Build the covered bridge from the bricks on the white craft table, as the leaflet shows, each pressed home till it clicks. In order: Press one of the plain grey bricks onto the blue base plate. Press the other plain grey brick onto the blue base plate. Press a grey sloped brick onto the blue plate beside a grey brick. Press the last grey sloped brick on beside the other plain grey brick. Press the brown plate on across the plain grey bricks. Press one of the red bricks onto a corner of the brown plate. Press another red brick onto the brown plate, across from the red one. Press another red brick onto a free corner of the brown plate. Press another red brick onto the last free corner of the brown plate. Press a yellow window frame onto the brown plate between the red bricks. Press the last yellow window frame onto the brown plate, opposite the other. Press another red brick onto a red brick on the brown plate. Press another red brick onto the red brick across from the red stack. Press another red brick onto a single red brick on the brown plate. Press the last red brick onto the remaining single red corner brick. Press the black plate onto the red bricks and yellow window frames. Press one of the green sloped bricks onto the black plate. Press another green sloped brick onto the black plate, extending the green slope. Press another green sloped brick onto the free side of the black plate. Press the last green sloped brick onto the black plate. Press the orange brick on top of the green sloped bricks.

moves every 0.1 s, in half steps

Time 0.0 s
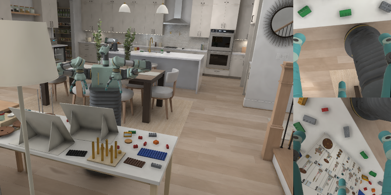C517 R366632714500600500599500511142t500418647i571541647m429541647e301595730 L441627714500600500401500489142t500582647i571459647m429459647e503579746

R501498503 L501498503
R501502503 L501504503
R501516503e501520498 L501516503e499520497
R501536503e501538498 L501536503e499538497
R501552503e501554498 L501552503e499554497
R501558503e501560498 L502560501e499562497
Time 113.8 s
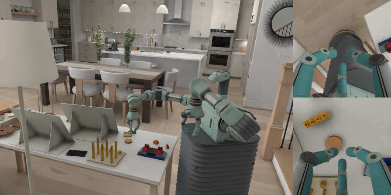C517 R481682638500600500563500422018t500483647i515509647m485509647e529626689 L560622507500600500405500530024t500519647i518490647m482490647e600590455

R459498583500596500500
R460502581500584500500
R467516569502564501500
R475528553502542501500
R486526531
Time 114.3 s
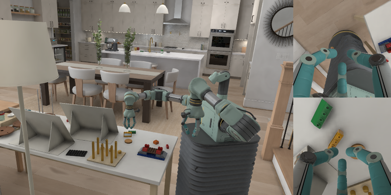C517 R473684652501600500515500401018t500483647i515509647m485509647e531628692 L560622507500600500405500530024t500519647i518490647m482490647e600590455

R493516515499510502500
hold
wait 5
R503496499
hold
hold
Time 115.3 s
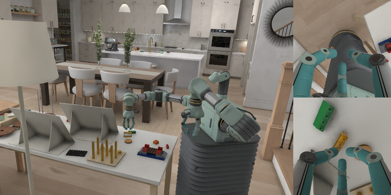C517 R472687654500600500511499401018t500483647i515509647m485509647e532629692 L560622507500600500405500530024t500519647i518490647m482490647e600590455

R498514499
R497530498502500501500
R495542497
R497540498
R500526500
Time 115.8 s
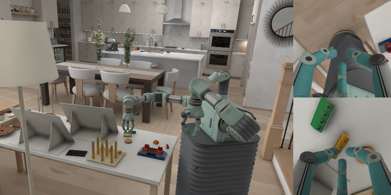C517 R471692654500600500511500401018t500483647i515509647m485509647e531632691 L560622507500600500405500530024t500519647i518490647m482490647e600590455

hold
hold
hold
hold
R500498500t500505500i495497500m505497500
hold
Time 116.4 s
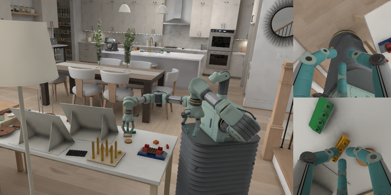C517 R471694654500600500511500401016t500484647i514508647m486508647e531633691 L560622507500600500405500530024t500519647i518490647m482490647e600590455

Rt500505500i495497500m505497500
Rt500505500i495497500m505497500
Rt500505500i495497500m505497500
Rt500505500i495497500m505497500
Rt500505500i496497499m504497499
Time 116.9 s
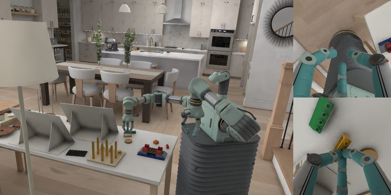C517 R471694654500600500511500401001t500491647i507504648m493504648e531633691 L560622507500600500405500530024t500519647i518490647m482490647e600590455

Rt500504498i494497497m506497497
Rt500508496i489494494m511494494
R503496499t500510494i486492491m514492491
R505480496
R512460488
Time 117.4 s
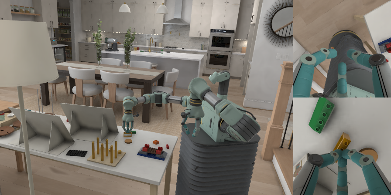C517 R471693654500600500511500401000t500493647i506504647m494504648e531633691 L560622507500600500405500530024t500519647i518490647m482490647e600590455

R531446465500504500500t500507496i491494494m510494494
R555444437498510499500
R580450408498518499500
R593456391500524500500
R602462380500528500500
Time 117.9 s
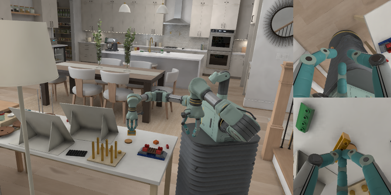C517 R481684642500600500503500400000t500492647i506504647m494504648e531630691 L560622507500600500405500530024t500519647i518490647m482490647e600590455

R607466376500530500500t500508496i489493493m511493493
R610468375498532499500i490494494m510494494
R610470375498534499500m511493493
R610472375499534497500t500509496i488493493m512492493
R607474376501532498500t500510495i487492492m513492492
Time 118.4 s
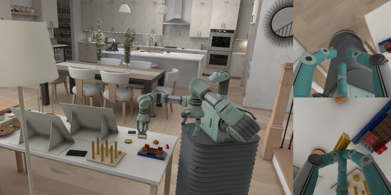C517 R501678617500600500482500402000t500492647i506504647m494504648e526631682 L560622507500600500405500530024t500519647i518490647m482490647e600590455

R602480384501526498500
R589486397500520500500t500509496i489493493m511493493
R570500424498514499500t500507496i491494494m510494494
R549512448
R527516472
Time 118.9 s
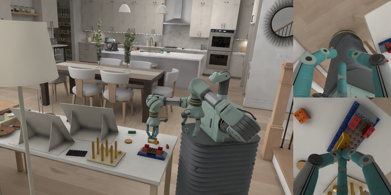C517 R517677599500600500469500405000t500492647i506504647m494504648e520634667 L560622506500600500405500530024t500519647i518490647m482490647e600590455

hold
R507506497
hold
hold
hold
hold
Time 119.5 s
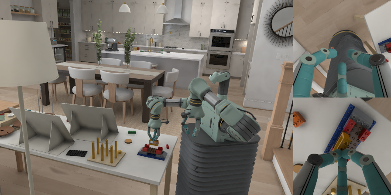C517 R519679597500600500469500405000t500492647i506504647m494504648e519636665 L560622507500600500405500530024t500519647i518490647m482490647e600590455

hold
R501498503
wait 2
R502496504496504502500
R503494507492506505500
hold
R502494504
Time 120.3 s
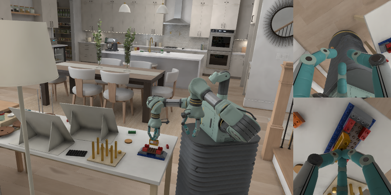C517 R519678598499600497467497406000t500492647i506504647m494504648e520636667 L560622507500600500405500530024t500519647i518490647m482490647e600590455

R502496501497502501500
hold
R502498501
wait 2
R506500501500498507500
R509504501500498512500
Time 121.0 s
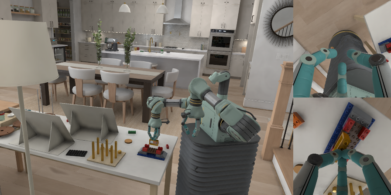C517 R519678597498600496466496406000t500492647i506504647m494504648e520637668 L560622507500600500405500530024t500519647i518490647m482490647e600590455

R509508501502498513500
R507510500
R504510500
R504508500
R504506500
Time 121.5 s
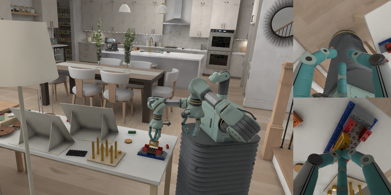C517 R520681597493600497467495406000t500492647i506504647m494504648e520638667 L560622507500600500405500530024t500519647i518490647m482490647e600590455

hold
R504502500498500499500
R502502501
R499504502498500496500
R496508502497500493500
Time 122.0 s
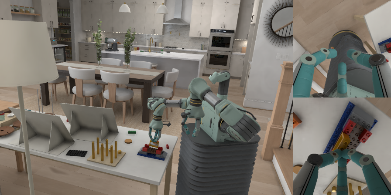C517 R520681597493600496467494406000t500492647i506504647m494504648e520639667 L560622507500600500405500530024t500519647i518490647m482490647e600590455

R496510502497500493500
R496512502497500493500
R498512503497500493500
R498512503
R501508503499500497500
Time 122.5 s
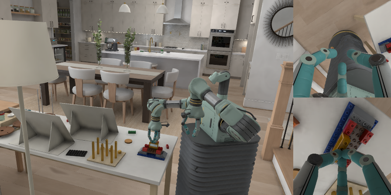C517 R519684597498600494467494406000t500492647i506504647m494504648e521641669 L560622507500600500405500530024t500519647i518490647m482490647e600590455

hold
R502502501
R502500501
hold
Rt500508496i490494494
Rt500509496i489493493m511493493
Rt500510495i487492492m513492492
R502498501
R502496501
R500496500
Rt500508496i491494494m510494494
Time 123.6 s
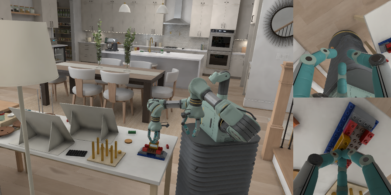C517 R519685597499600495467494406000t500492647i506503647m494504648e521642669 L560622507500600500405500530024t500519647i518490647m482490647e600590455

hold
R502500501
R502506501
R502512501
R502516501
R502518501i490494494
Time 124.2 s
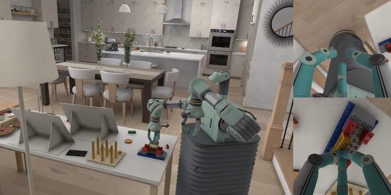C517 R519685597498600494467494406000t500493647i506504647m494504648e521642669 L560622507500600500405500530024t500519647i518490647m482490647e600589455

R503520502t500509496i489493493m511493493
R502518504t500510495i488492492m512492492
R502518504i487492492m513492492
hold
R501512503
R501506503
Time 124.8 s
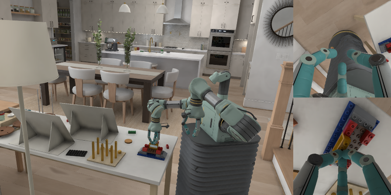C517 R519686597498600494467494406000t500493647i505504647m494504647e522643669 L560622507500600500405500530024t500519647i518490647m482490647e600590455

R501502503
R501498503
hold
hold
R503498502
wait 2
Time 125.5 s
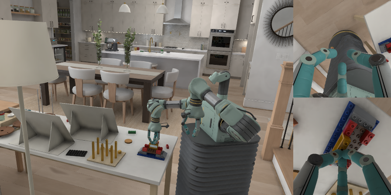C517 R519686597498600495467494406000t500493647i505504647m494504647e521643669 L560622507500600500405500530024t500519647i518490647m482490647e600590455

R502504501t500507496i491494494m510494494
R502510501
R502516501t500508496i490494494m510493494
R502522501t500509496i489493493m511493493
R501524503i488492492m512492492
R501528503t500510495i487492492m513492492
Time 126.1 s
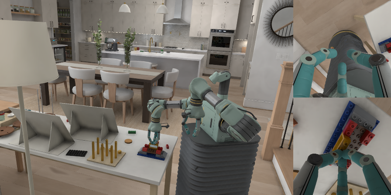C517 R519686597498600494467494406000t500493647i505504647m494504647e522643669 L561622507500600500405500530024t500519647i518490647m482490647e600590455

hold
R502526501
R502520501
R502512501
R502504501
R502498501
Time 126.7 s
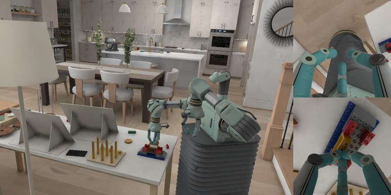C517 R519686597498600495467494406000t500493646i505504647m494504647e522643669 L560622507500600500405500530024t500519647i518490647m482490647e600590455

hold
hold
hold
R502506501
R502514501
R502520501
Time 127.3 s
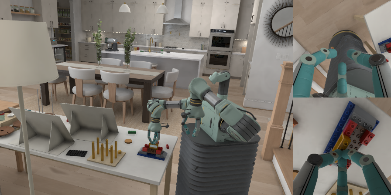C517 R519686597498600494467494406000t500492647i505504647m494504647e522643669 L560622507500600500405500530024t500519647i518490647m482490647e600589455

R502528501
R502532501
R502534501
R502536501
R501534503
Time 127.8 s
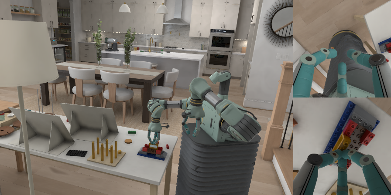C517 R519686597497600494467494406000t500493646i505504647m494504647e522643669 L561622507500600500405500530024t500519647i518490647m482490647e600590455

R501526503
R501516503
R502506501
R502498501
R502496501
hold
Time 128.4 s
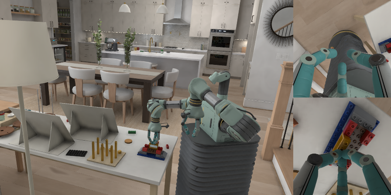C517 R519686597499600495467495406000t500492647i505504647m494504647e521643669 L560622507500600500405500530024t500519647i518490647m482490647e600590455

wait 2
Rt500508496i491494494m509494494
hold
Rt500507497i491494495
R502496501t500504498i495497496m505496496
Rt500496499i503501498m497501498
R502494501t500491499i508504499m492504499
R502490501t500491500i508505500m492504500
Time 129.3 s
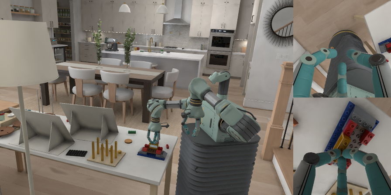C517 R519685597498600495467494406009t500486646i510506646m490506646e521642669 L560622507500600500405500530024t500519647i518490647m482490647e600589455

R502468501506500499500
R502442501511500497500i503502501
R500418500511500497500
R502406501
R502426501
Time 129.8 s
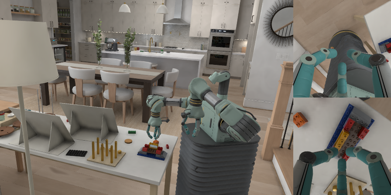C517 R519674597500600500467500406018t500483646i514509647m485508647e519633666 L560622507500600500405500530024t500519647i518490647m482490647e600589455

hold
hold
hold
R502496501
hold
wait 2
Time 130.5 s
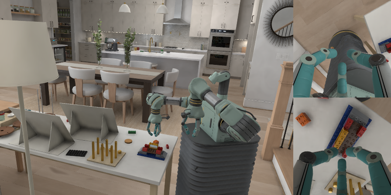C517 R519670597500600500467500406018t500483646i514509647m485508647e519629665 L560622507500600500405500530024t500519647i518490647m482490647e600590455

B497498501
B489492505
B478484510
B467475515
B458468519
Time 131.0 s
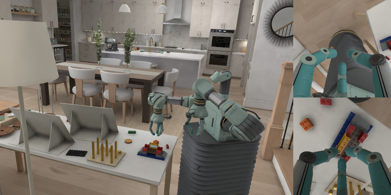C517 R525670601500600500469500405018t500483646i514509647m485508647e524629670 L568622511501600501404500528024t500519647i518490647m482490647e610589462

B452463522
B450461523
B450461523
L497500498500500500500 B453464522
B459469519
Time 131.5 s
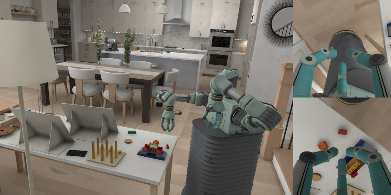C517 R545670618500600500477500403018t500483646i514509647m485508647e538629685 L596622532500600500402500520024t500519647i518490647m482490647e640590485

B468476514
B479484509
B490492504
B497492501
B497484498
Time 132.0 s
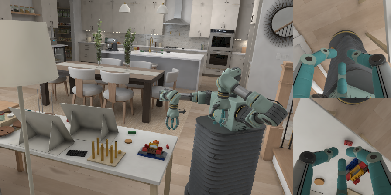C517 R552670625500600500480500402018t500483646i514509647m485508647e543630693 L605622541500600500401500517024t500519647i518490647m482490647e651589496

B494470495
B490457493
B487446492
B486440491
B485436490
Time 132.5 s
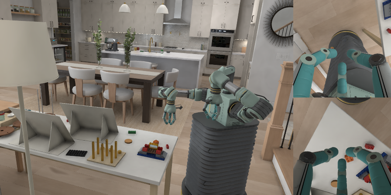C517 R550670648500600500478500402018t500483646i514509647m485508647e542630719 L601622563500600500402500519024t500519647i518490647m482490647e645589519

B485436490
B486439490
B488445491
B489453493
B491464495
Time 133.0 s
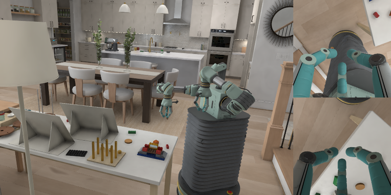C517 R547670686500600499474499403018t500483646i514509647m485508647e542629753 L595622599500600500403500523024t500519647i518490647m482490647e639589550

B495477496
B498489498
B503493497
B508486493
B513474488
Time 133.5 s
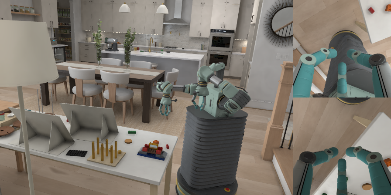C517 R546670693500600500473500404018t500483646i514509647m485508647e540629762 L593622605500600501403500524024t500519647i518490647m482490647e635590559

B518463484
B522453479
B525446476
B527441474
B529439473
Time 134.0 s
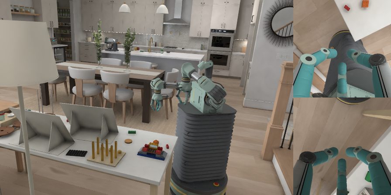C517 R528670724500600500466500406018t500483646i514509647m485508647e529630792 L568622633500600500405500531024t500519647i518490647m482490647e607589582

B529439472
B529440473
R503498502 B527444474
B524449477
B520458480
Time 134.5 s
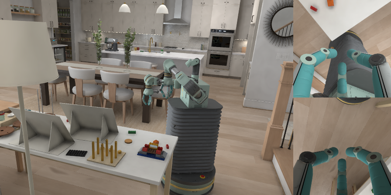C517 R510670762500600500457500410018t500483646i514509647m485508647e518629829 L541622668500600500408500540024t500519647i518490647m482490647e576589612

L507498497 B516467485
B511478490
B506488495
B503497498
B505500499
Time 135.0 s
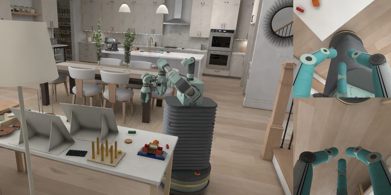C517 R505670776500600499454500411018t500483646i514509647m485508647e514629842 L533622680500600500410500543024t500519647i518490647m482490647e566590623

B511500499
B518498499
B523497498
B528497497
B533497496
